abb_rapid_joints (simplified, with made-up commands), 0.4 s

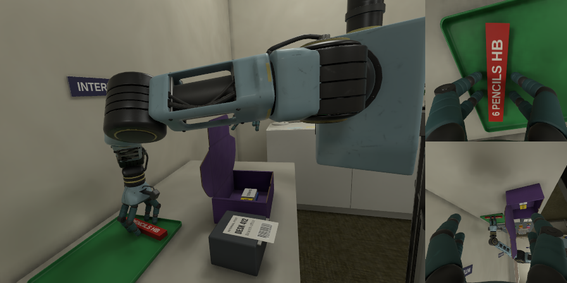R joints 113 58 -125 70 -27 78 -2, 533 -289 237, 0 71 -70, -100 0 0, 112, tips 19 -66 131, 19 66 131, -19 66 131, -19 -66 131. L joints 90 37 -118 68 -79 64 126, 563 271 22, 0 0 -100, -12 99 0, 46, tips 19 31 131, 19 -31 131, -19 -31 131, -19 31 131. Torso joints 659. Base. Camera -1 562 382, 64 -74 -20, -77 -64 -9
T_ROB_R: MoveAbsJ [113.3,57.9,-125.3,70.2,-27.0,78.1,-2.3], v10, fine, tool0;
T_ROB_R: g_MoveTo 111.7;
T_ROB_R: Set_thumb [18.6,-65.9,131.1];
T_ROB_R: Set_index [18.6,65.9,131.1];
T_ROB_R: Set_middle [-18.6,65.9,131.1];
T_ROB_R: Set_ring [-18.6,-65.9,131.2];
T_ROB_L: MoveAbsJ [89.7,36.6,-118.1,68.0,-79.2,63.6,125.6], v10, fine, tool0;
T_ROB_L: g_MoveTo 46.2;
T_ROB_L: Set_thumb [18.6,31.4,130.9];
T_ROB_L: Set_index [18.6,-30.9,130.9];
T_ROB_L: Set_middle [-18.6,-30.9,130.6];
T_ROB_L: Set_ring [-18.6,30.9,130.6];
Set_torso [659.0];
Set_base [0.0,0.0,0.0];

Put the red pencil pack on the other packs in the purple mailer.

T_ROB_R: Set_thumb [18.6,-65.8,131.2];
T_ROB_R: Set_index [18.6,65.7,131.2];
T_ROB_R: Set_middle [-18.6,65.7,131.2];
T_ROB_R: Set_ring [-18.6,-65.7,131.2];
T_ROB_L: MoveAbsJ [89.8,36.6,-118.1,68.0,-79.2,63.6,125.6], v10, fine, tool0;
T_ROB_L: g_MoveTo 13.0;
T_ROB_L: Set_thumb [18.6,20.2,131.0];
T_ROB_L: Set_index [18.6,-19.9,130.5];
T_ROB_L: Set_middle [-18.6,-21.0,130.6];
T_ROB_L: Set_ring [-18.6,21.0,130.6];
Set_base [-0.3,-0.1,0.0];
